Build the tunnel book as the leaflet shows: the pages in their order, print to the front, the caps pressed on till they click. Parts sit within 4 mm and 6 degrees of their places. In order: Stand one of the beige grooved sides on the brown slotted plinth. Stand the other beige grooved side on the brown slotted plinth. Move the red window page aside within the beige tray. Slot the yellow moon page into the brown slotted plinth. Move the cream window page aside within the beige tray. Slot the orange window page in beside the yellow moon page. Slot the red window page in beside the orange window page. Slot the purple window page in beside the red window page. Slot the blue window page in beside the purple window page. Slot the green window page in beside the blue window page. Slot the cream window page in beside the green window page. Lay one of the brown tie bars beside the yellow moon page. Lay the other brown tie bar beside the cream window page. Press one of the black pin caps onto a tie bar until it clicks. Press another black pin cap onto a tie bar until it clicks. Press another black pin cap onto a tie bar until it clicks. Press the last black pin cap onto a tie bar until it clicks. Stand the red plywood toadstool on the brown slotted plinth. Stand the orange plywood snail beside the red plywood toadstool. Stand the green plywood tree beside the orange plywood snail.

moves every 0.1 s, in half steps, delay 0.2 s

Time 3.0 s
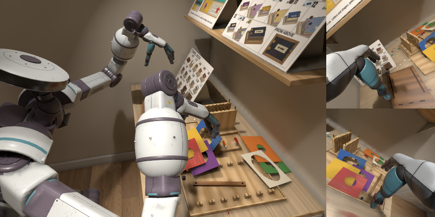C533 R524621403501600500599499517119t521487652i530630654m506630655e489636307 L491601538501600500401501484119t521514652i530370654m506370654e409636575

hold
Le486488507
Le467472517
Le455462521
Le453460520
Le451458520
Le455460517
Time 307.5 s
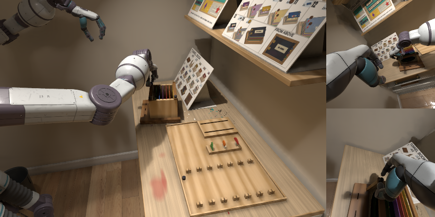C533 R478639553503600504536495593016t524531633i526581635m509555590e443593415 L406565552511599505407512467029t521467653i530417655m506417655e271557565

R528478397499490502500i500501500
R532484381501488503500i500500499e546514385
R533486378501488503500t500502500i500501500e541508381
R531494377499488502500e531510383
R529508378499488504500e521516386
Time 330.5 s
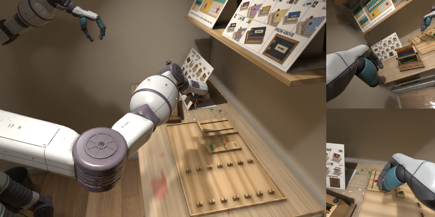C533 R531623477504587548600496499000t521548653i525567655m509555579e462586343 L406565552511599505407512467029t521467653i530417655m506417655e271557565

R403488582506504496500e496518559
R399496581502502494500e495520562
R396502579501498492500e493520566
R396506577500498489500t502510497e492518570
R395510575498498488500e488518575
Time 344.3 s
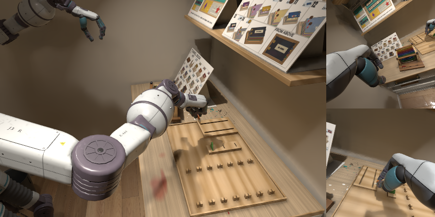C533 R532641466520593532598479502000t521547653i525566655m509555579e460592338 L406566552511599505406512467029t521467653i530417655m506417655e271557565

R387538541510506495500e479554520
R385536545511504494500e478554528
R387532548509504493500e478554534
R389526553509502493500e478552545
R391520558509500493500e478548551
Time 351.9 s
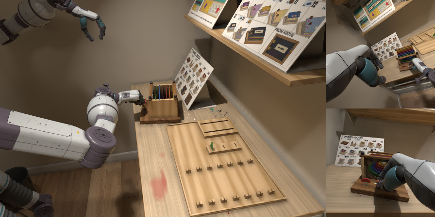C533 R461661529539578549591460490000t522547653i525566655m509555579e437624391 L406565552511599505407512467029t521467653i530417655m506417655e271557565

R499504497500500504500
R504502500498500510500
R510498502496502516500e507490505
R512498503495502517500e507488505
R509498504495502519500e505490504
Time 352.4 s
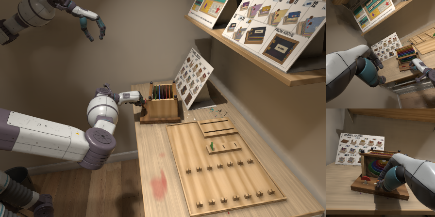C533 R462662528535580549593465490000t522547653i525566655m509555579e437623391 L406565552511599505407512467029t521467653i530417655m506417655e271557565

R509498504495502519500
R510498502495500517500
R507500503497500514500
R507500503496500511500
R505500504494500510500
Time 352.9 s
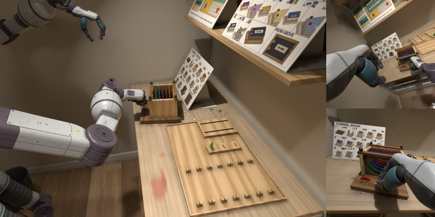C533 R464662529522587545598481490000t522547653i525566655m509555579e438621392 L406565552511599505407512467029t521467653i530417655m506417655e270557565

R506502502494500509500
R504502501
R500500500500500500500
R498502499501500496500
R500502500501500498500
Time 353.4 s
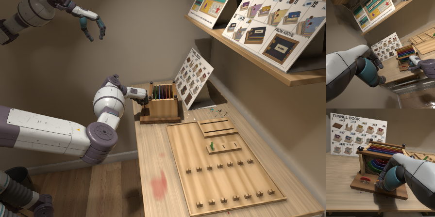C533 R465661529516589542599487491000t522547653i525566655m509555579e438620394 L406565552511599505407512467029t521467653i530417655m506417655e270557565

R500502500
hold
hold
R500494500501500496500
R498488499502500494500
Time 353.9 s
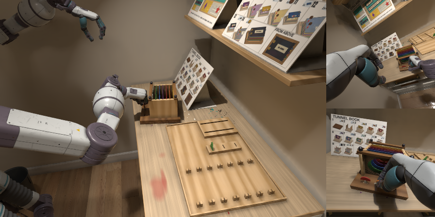C533 R464661529517589542599486490000t522547653i525566655m509555579e438621394 L406565552511599505407512467029t521467653i530417655m506417655e270557565

R496488499504500491500
R493492497504500484500
R490496498505500483500
R490494498505498483500
R492496499505498483500
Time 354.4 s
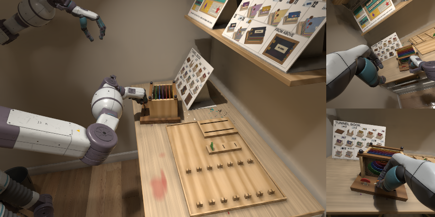C533 R464659529525586545597477490000t522547653i525566655m509555579e438622393 L406565552511599505407512467029t521467653i530417655m506417655e270557565

R492496499507498483500e501500496
R492496499507498483500
R492496499504500484500
R494500498502500490500
hold
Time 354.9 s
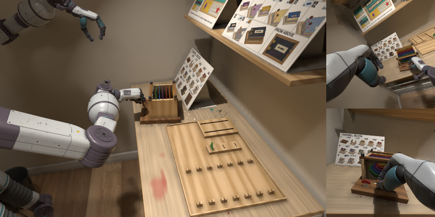C533 R462657529537579549592463490000t522547653i525566655m509555579e437622391 L406565552511599505407512467029t521467653i530417655m506417655e270557565

hold
hold
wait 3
R500504500
R500508500500498500500
R499510502
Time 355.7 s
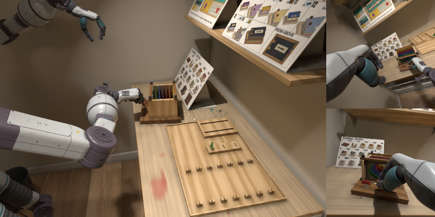C533 R462657529539577550591460490000t522547653i525566655m509555579e437623391 L406565552511599505407512467029t521467653i530417655m506417655e270557565

R500512500499496502500
R500512500
R500510500498498499500
R498508499
R498506499
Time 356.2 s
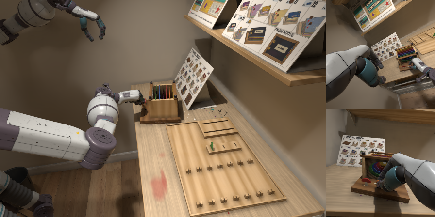C533 R462660529538578550592461492000t522547653i525566655m509555579e437623390 L406565552511599505407512467029t521467653i530417655m506417655e270557565

R497506497
R499504497500500504500
R504502500498500510500e506492500
R510498502496500516500
R512498503495500519500
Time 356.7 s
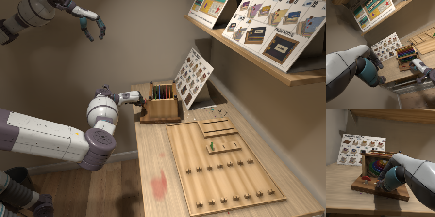C533 R461662528536579550592462493000t522547653i525566655m509555579e437623390 L406565552511599505407512467029t521467653i530417655m506417655e270557565

R510500502495502519500
R509498504495502517500
R509498504495502517500
R509498504494500515500
R507500503496500511500
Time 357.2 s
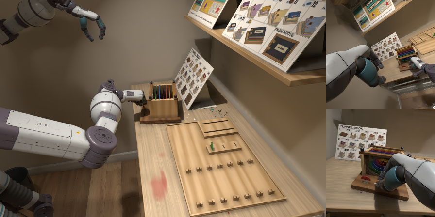C533 R463662529523586546597478493000t522547653i525566655m509555579e438622391 L406565552511599505407512467029t521467653i530417655m506417655e270557565

R506502502496500511500e505490509
R500500500500500500500
hold
hold
hold
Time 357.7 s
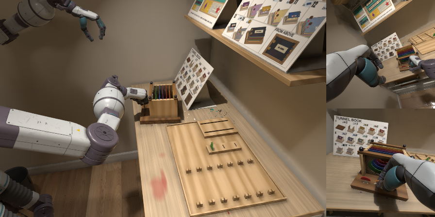C533 R464662529517588544598484494000t522547653i525566655m509555579e439621392 L406565552511599505407512467029t521467653i530417655m506417655e271557565

hold
hold
R500494500
R498488499501500498500
R496486499501500492500
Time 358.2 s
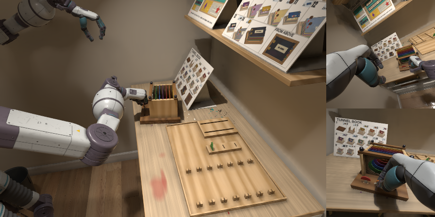C533 R464661529518588544598483493000t522547653i525566655m509555579e439620392 L406565552511599505407512467029t521467653i530417655m506417655e270557565

R492492499503500486500
R492496499504498484500
R493496497504498484500
R494494498505500483500
R492496499505500483500t502511497i501491497
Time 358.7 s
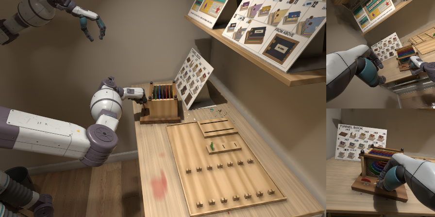C533 R463659529526585546596474494000t522547653i525566655m509555579e439621391 L406565552511599505407512467029t521467653i530417655m506417655e270557565

R492498499504498484500
R494496498503498486500
R496498499503500493500
hold
R500500500501500498500
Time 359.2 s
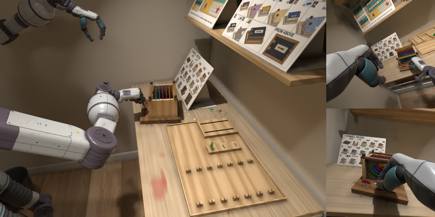C533 R462657528537579549592461493000t522547653i525566655m509555579e438623390 L406565552511599505407512467029t521467653i530417655m506417655e270557565

hold
hold
hold
hold
R500504500
R500508500
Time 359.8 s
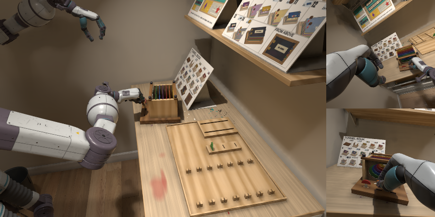C533 R461657529538578550591460493000t522547653i525566655m509555579e438623390 L406565552511599505407512467029t521467653i530417655m506417655e270557565

R499510502498500499500
R499512502
R500512500
R498512499e500498500
R498508499
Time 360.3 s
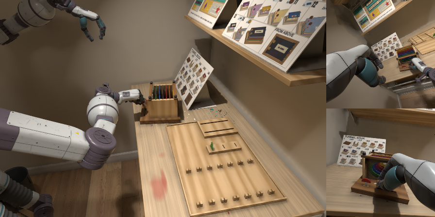C533 R462660529538578549591460493000t522547653i525566655m509555579e437624390 L406565552511599505407512467029t521467653i530417655m506417655e270557565

R498506499
R496508499
R498504499
R504500501498500506500
R508500501497500514500
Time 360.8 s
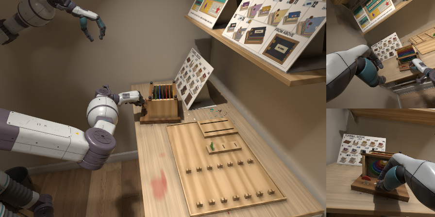C533 R461662528538578549591460493000t522547653i525566655m509555579e436624390 L406565552511599505407512467029t521467653i530417655m506417655e270557565

R510498502495500519500
R510498502495502519500
R510498502495502517500
R510500502495502519500e509488506
R511500504492502520500
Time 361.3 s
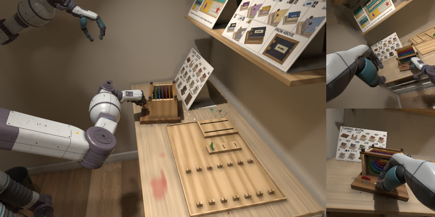C533 R463662529526585546596474494000t522547653i525566655m509555579e437623391 L406565552511599505407512467029t521467653i530417655m506417655e270557565

R498502499501500496500
R493502497505498487500
hold
hold
hold
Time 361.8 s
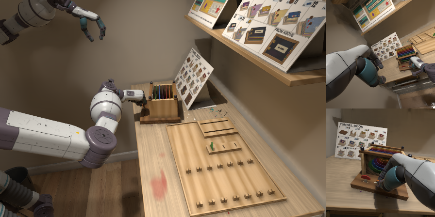C533 R463662529524586545597476494000t522547653i525566655m509555579e438622391 L406565552511599505407512467029t521467653i530417655m506417655e270557565

hold
R500492500
R498486499501500498500
R496486500501500492500
R494490500503500486500
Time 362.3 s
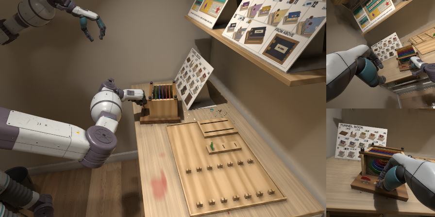C533 R463660529525585546597475494000t522547653i525566655m509555579e438622391 L406565552511599505407512467029t521467653i530417655m506417655e270557565

R494492500504498484500
R494494500504498484500
R494494500504500484500
R494494500503500486500
hold
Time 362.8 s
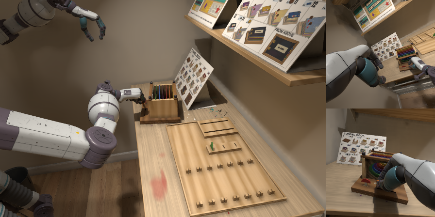C533 R462658529536580548592462494000t522547653i525566655m509555579e437623391 L406565552511599505407512467029t521467653i530417655m506417655e270557565

R498500499501500496500
hold
hold
hold
hold
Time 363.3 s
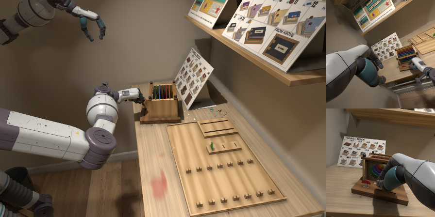C533 R461657529539578549591459493000t522547653i525566655m509555579e437623390 L406565552511599505407512467029t521467653i530417655m506417655e270557565

hold
R500502500
R500508500499498502500
R502512501e503496497
R503512499499498502500
R500510500
R500512500499498502500
R500508500
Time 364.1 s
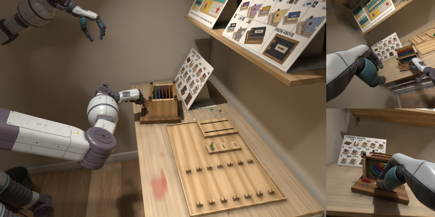C533 R462659529537579549591460495000t522547653i525566655m509555579e437623390 L406565552511599505407512467029t521467653i530417655m506417655e270557565

R499506497
R496506499
R498506499
R502502501500500506500t501510496
R506500500497500514500
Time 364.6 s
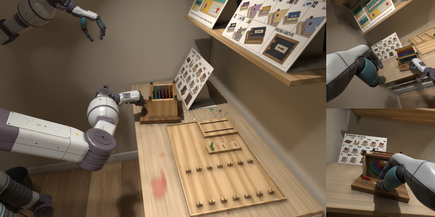C533 R461662528537579549592460495000t522547653i525566655m509555579e437624389 L406565552511599505407512467029t521467653i530417655m506417655e270557565

R510498502495500517500
R510498502495502517500e507488505
R510498502495502517500e509488506
R510498502495502519500e507490505
R509500504495500517500
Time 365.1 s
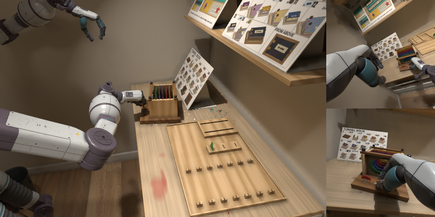C533 R463662529526584547596472496000t521547652i525566655m509555579e438622390 L406565552511599505407512467029t521467653i530417655m506417655e270557565

R509498504495500513500
R506502502496500511500
R506502502496502511500
hold
R498500499501500496500
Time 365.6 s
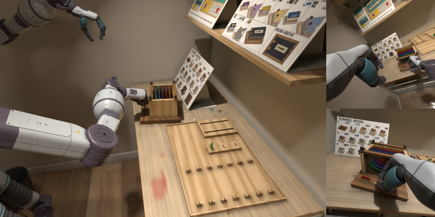C533 R464662529515589543599486496000t522547652i525566655m509555579e438621392 L406565552511599505407512467029t521467653i530417655m506417655e270557565

hold
hold
hold
hold
hold
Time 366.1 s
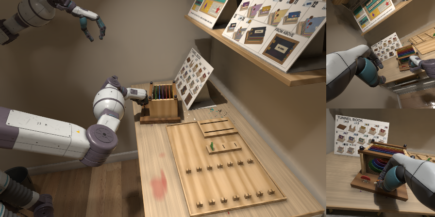C533 R464662529515589543599485495000t522547652i525566655m509555579e438621392 L406565552511599505407512467029t521467653i530417655m506417655e270557565

R499494502501498498500
R497486501500498496500
R496486499502500490500
R493492497504500484500
R493498497505500483500
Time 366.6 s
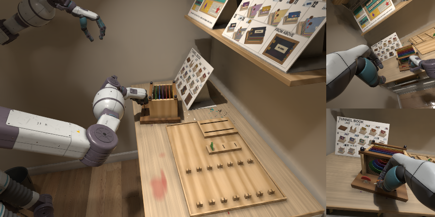C533 R464660529517588543598483496000t521547652i525566655m509555579e439621391 L406565552511599505407512467029t521467653i530417655m506417655e270557565

R492494499507498483500
R492496499505498483500
R493496497505500483500e501500496
R492496499506500485500
R492496499505498487500
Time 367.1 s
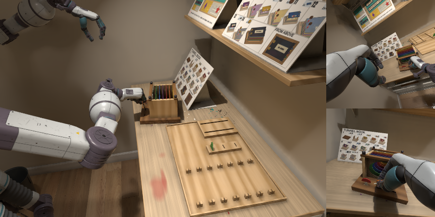C533 R463658529531583547594467496000t521547652i525566655m509555579e438622390 L406565552511599505407512467029t521467653i530417655m506417655e270557565

R494500500502498490500
hold
Rt502509497i502489496
hold
hold
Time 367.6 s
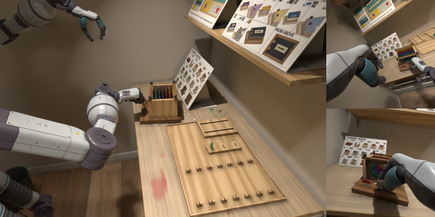C533 R462657529537578550591459496000t521547652i525566655m509555579e438623389 L406565552511599505407512467029t521467653i530417655m506417655e270557565

hold
hold
R500504500500508500500
R499508502500514500500
R499512504498516499500
R499510504497518497500
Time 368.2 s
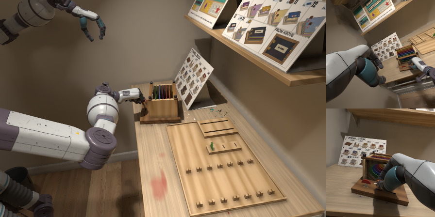C533 R462658529539578549591460492000t522547652i525566655m509555579e436624392 L406565552511599505407512467029t521467653i530417655m506417655e270557565

R499510502499518497500e480504533
R499508502498514499500
R500504500498510499500
hold
hold
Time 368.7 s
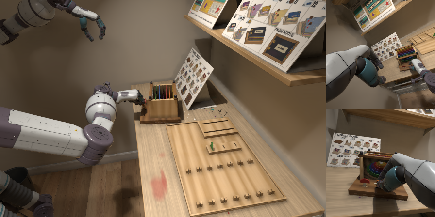C533 R462660529546578541589458480000t522547652i525566655m509555579e431625399 L406565552511599505407512467029t521467653i530417655m506417655e270557565

R502500501
hold
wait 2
R500502500
R500506500498498499500
R500508500
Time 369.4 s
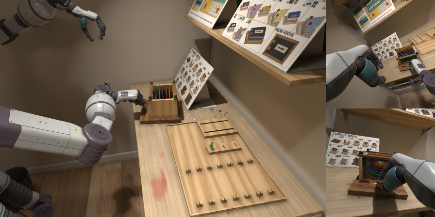C533 R462661529547578541588458479000t522547652i525566655m509555579e431625399 L406565552511599505407512467029t521467653i530417655m506417655e270557565

R498506499
R498504499
R497504497
R501504498499500504500
R504502500498500510500
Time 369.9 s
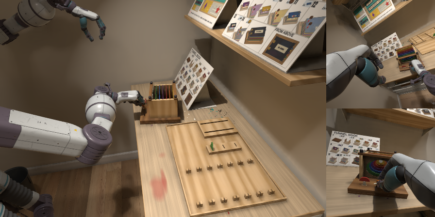C533 R461662529547579540588458480000t522547652i525566655m509555579e431626399 L406565552511599505407512467029t521467653i530417655m506417655e270557565

R510498502496502516500
R510498502495502519500
R509498504495502519500e506490507
R510500502495502517500e507490505
R510500502495500517500e504492506
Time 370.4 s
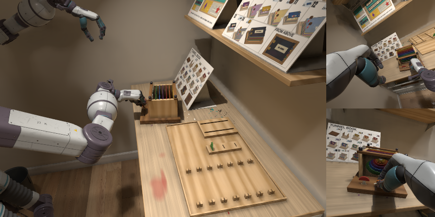C533 R463663529536586537593470480000t522547652i525566655m509555579e431625400 L406565552511599505407512467029t521467653i530417655m506417655e270557565

R509500504496500516500e502492505
R509502504496500516500
R507502503494502515500
R506500502496500511500
hold
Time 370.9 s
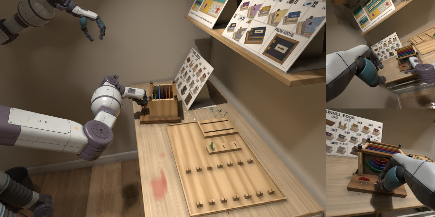C533 R465663529523592533597483481000t522547652i525566655m509555579e432623402 L406565552511599505407512467029t521467653i530417655m506417655e270557565

hold
hold
Rt501505499i501495499
Rt500501500i500499500
Rt500499500i500500499
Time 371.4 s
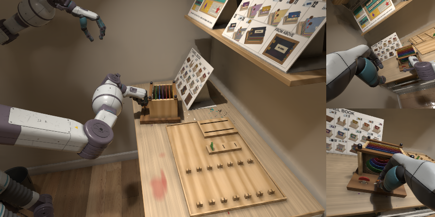C533 R465663530520592532597485481000t522547652i525566655m509555579e432623402 L406565552511599505407512467029t521467653i530417655m506417655e270557565

Ri500500499
Rt500500499i499504500
Rt500500499i499507501
Rt500496500i498512501m500500501
Rt500494500i498516499m500499506
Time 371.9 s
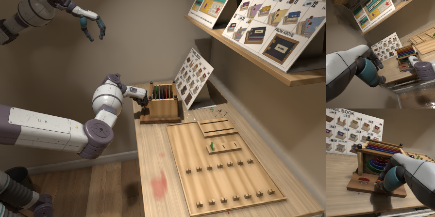C533 R465663530520592532597485481000t521544652i525566655m509555579e432623402 L406565552511599505407512467029t521467653i530417655m506417655e270557565

Rt500495501i498515499m500500507
Rt500499500i499505498m500500507
Ri500498500m500500503
Rt501502500i501495500m500500503
Rt500502501m500500503
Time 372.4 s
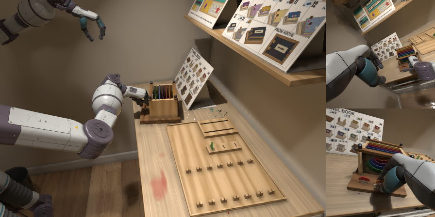C533 R465663530520592532597485481007t521540653i523579655m509555587e432623402 L406565552511599505407512467029t521467653i530417655m506417655e270557565

hold
R497492497t500501500m500500503
R490476492
R477466487t500496500i499503500m500500502
R463462485499496497500t500493500i499506500m500500502e511496487
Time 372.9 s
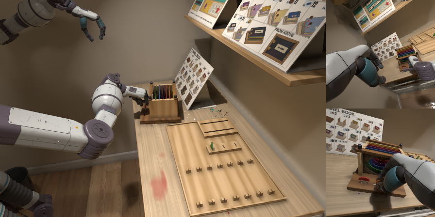C533 R464661529521592532597485481003t521542653i524575655m509555591e432623401 L406565552511599505407512467029t521467653i530417655m506417655e270557565

R468468466499484491500t500490500i499509500e528494455
R491476436498466484500t500492500i499508500e550492401
R509484411495454479500e561484361
R516486401496448477500e562472344
R523486397494448476500t500499500e557458340
